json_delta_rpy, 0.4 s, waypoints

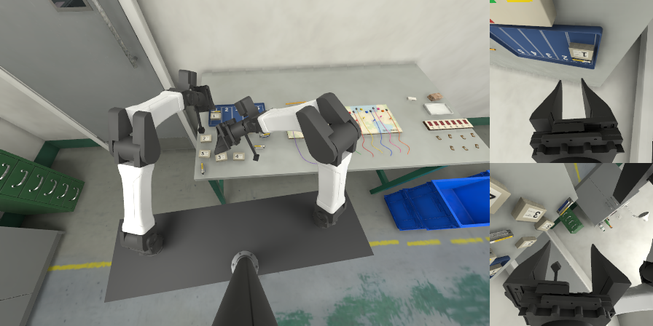R 380 40 117, -1 88 -47, -66 35 66, 75. L 628 69 105, 64 -36 -68, 18 93 -32, 36. Camera 16 -9 706, 44 -6 -89, -14 -99 0

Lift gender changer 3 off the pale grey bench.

{"right": {"position": {"x": -9.5, "y": 50.5, "z": -39.2}, "rotation": {"roll": -20.3, "pitch": -14.1, "yaw": 21.7}}, "left": {"position": {"x": -13.2, "y": 12.1, "z": 56.4}, "rotation": {"roll": -23.0, "pitch": 2.0, "yaw": -9.4}}}
